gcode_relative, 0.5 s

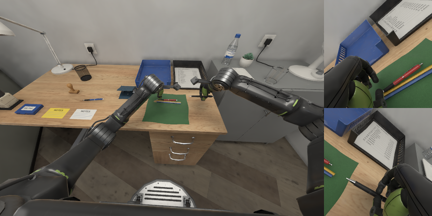R 569 -196 815, 4 0 -100, 100 -3 4, 1, tips 18 33 106, 19 53 107, 7 45 65, -10 42 58, -22 41 52. L 600 37 786, 14 -1 -99, -99 5 -14, 5, tips 18 -32 106, 18 -62 108, 6 -43 74, -10 -41 65, -22 -40 58. Base. Camera 101 2 1229, 67 4 -74, 5 -100 0

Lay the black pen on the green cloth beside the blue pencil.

T1 G91 G1 X7.7 Y107.6 Z-12.1 A-0.2 B-4.5 C0.0 S0.5
T2 G91 G1 X0.6 Y105.7 Z21.9 A-0.1 B1.5 C2.3 S5.3
T2 M100 (little) 0.9 1.1 0.6
